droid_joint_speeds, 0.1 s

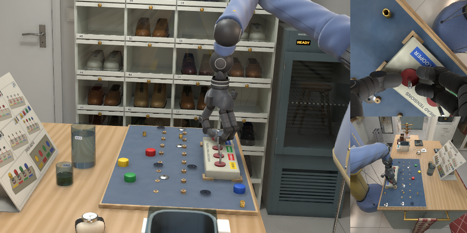R joints 121 49 -123 138 -71 8 41, 530 -254 52, 0 0 -100, -68 73 0, 22, tips 0 -22 158, 15 21 160, -15 22 160. Torso joints 637. Camera 563 1376 610, 6 -96 -29, -100 -8 4

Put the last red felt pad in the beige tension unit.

[-0.03, 0.00, -0.01, -0.01, 0.01, -0.04, -0.01, 0.96, 0.000, 0.000, 0.000, 0.000, 0.014, -0.002, 0.000, 0.013, 0.004, 0.001]
